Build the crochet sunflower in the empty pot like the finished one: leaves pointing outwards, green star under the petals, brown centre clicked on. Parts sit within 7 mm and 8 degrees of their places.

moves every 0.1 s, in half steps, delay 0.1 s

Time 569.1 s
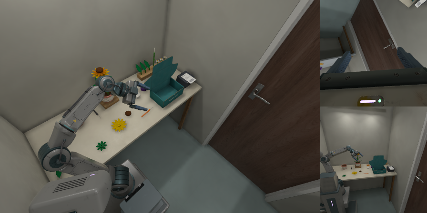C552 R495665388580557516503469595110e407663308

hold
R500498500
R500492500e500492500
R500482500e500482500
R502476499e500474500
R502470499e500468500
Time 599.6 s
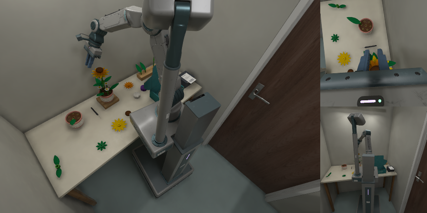C552 R405661444458585468437498578018e501577423

R576526596494538506500
R576532594496540506500
R577538592498540505500
R581542590498538505500
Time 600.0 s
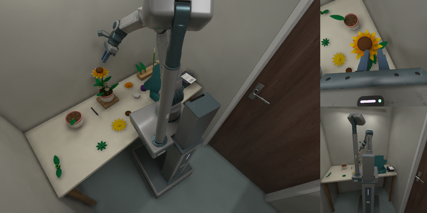C552 R422666464446581478462499593018e509576424

R580546588499538504500
R579552586501538502500
R578556583499538498500
R579560580499538496500
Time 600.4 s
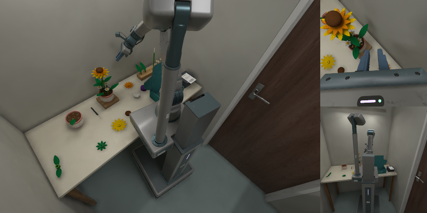C552 R439676483439579495490499600018e513576428

R581564579499538496500
R582570575500538494500
R580572571499538492500
R582576569499540490500
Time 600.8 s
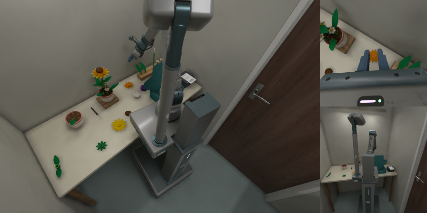C552 R457690500442581511519500598018e515580438

R581580567496540489500
R580582563493538487500e492536560
R578586559493538486500
R570584554493538486500
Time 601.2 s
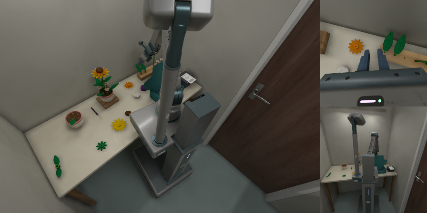C552 R474707515454586523546501589018e515586450

R564580547493538486500
R543568538494530489500
R518552526496520495500
R502538516499512496500
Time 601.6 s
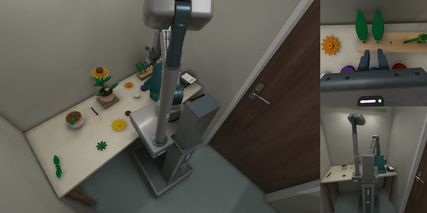C552 R487725525469591528568500574018e513596463

R496528512499506498500
R494518506
hold
R498500501
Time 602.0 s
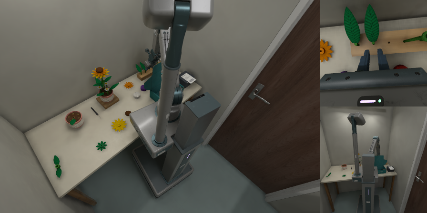C552 R487731528472592529572500570018e512601468

hold
hold
R496512506
R491524510500502500500
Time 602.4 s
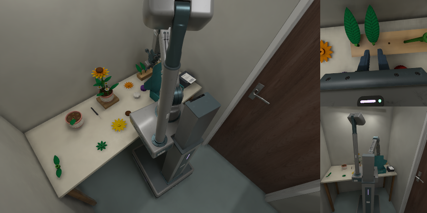C552 R487732528472591529572500570018e512601468

R489530512
R489528512500502500500
R489528510500502500500e501526521
R489528512e503524520
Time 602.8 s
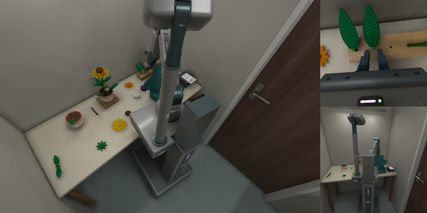C552 R485738531472592529573500569018e512606472

R493516509501502502500e502516512
hold
hold
hold
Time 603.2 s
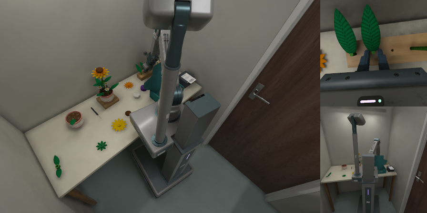C552 R483741532472591530573500568018e513610475

R502502499500500500489
hold
R501500497
hold
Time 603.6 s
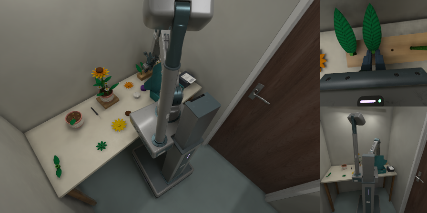C552 R484741532472591530573500568007e513610475

R501494497502500499500
R501486497503500501497
R501474497501500502504
R500464500
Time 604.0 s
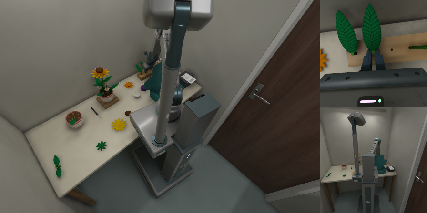C552 R484739532471591531574500568007e515609474

R499458498
R499460498
R500476500
R500492500
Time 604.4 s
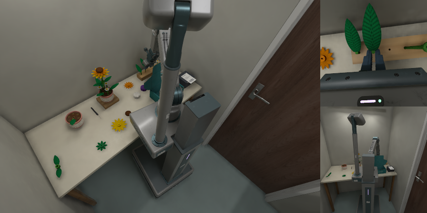C552 R484731532471591531573500568007e511603469

hold
hold
R500476500
R499448496500498500500
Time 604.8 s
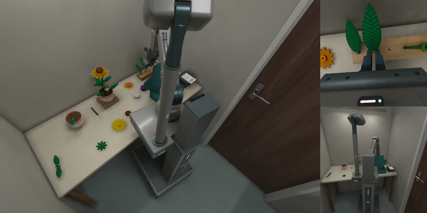C552 R484730531471591531574500568007e510602468

R491424482
R484412466500496500500
R475404447499496498500
R469402430497496499500
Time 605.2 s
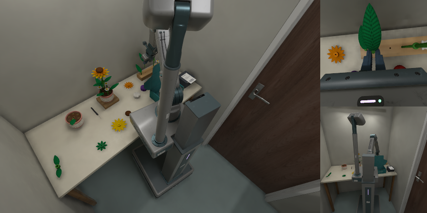C552 R481713527471591530572500569007e506593456

R463406420497494499500
R461412414497494499500
R459418408497494499500
R456422405499494498500
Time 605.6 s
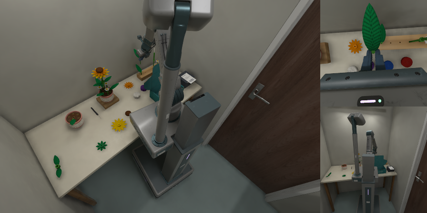C552 R473693509470591528569500572007e505580434

R454428402499492498500
R452434400497492499500
R451442397498490501500
R447450393501488502500
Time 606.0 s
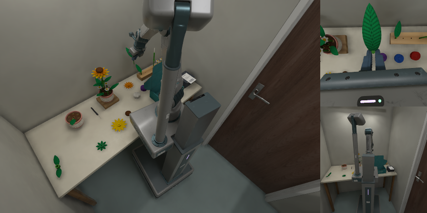C552 R463678488470592526565500576007e515572413

R444460390501486502500
R442468389501484502500
R437480389501482504500
R435492387502480506500
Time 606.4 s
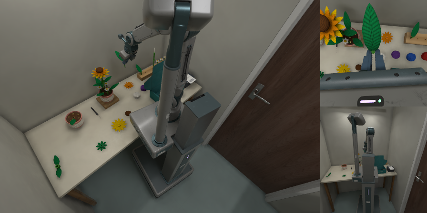C552 R451670464466591524556499583007e528571402

R431506389502478506500
R426516393502476506500
R420528399502478506500
R417536404502478506500
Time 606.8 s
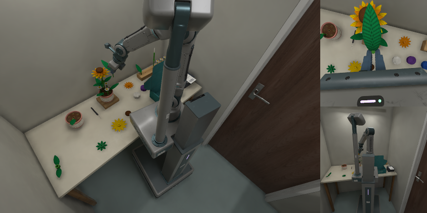C552 R436671440459589520542499591007e529571400

R411542411499478504500
R407546418499480504500
R402550428501482502500
R400552434501484502500e388524495
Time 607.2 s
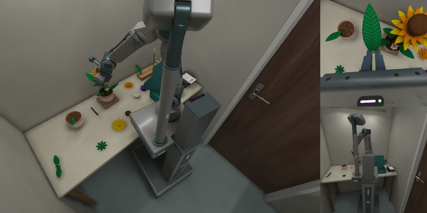C552 R417681422454588514528500596007e513572402

R396554441500486500500e385534488
R394556446499488498500e387542487
R395558455499490498500
R394560459499490498500
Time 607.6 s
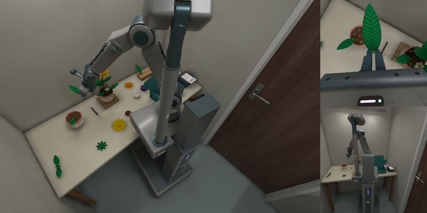C552 R395693409454588509518500598007e489579401

R395564461499490498500
R397568467499490498500
R410572475499490496500
R430572482499492498500
